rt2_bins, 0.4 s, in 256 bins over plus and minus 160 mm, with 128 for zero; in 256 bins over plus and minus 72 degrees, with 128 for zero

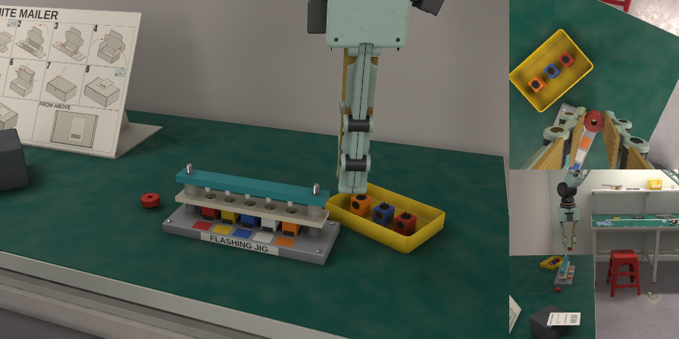R 718 -545 135, 1 0 -100, -96 -27 0, 28. Camera 108 -652 416, 84 33 -42, 36 -93 -1

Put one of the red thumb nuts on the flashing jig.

0 141 163 124 128 128 174 218
